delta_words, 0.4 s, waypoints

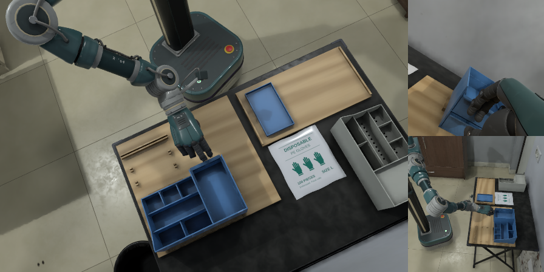R -90 918 237, 28 86 -42, 32 -50 -81, 14, tips 15 32 125, 24 61 126, 6 59 124, -10 40 66, -22 39 59. Base. Camera 1004, -10 95 29, 99 10 0

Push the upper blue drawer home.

R left 3 up 8 away 30 tipaway 1 open 2t500501499i500500500m500505502r500500500l500500499 B500500500
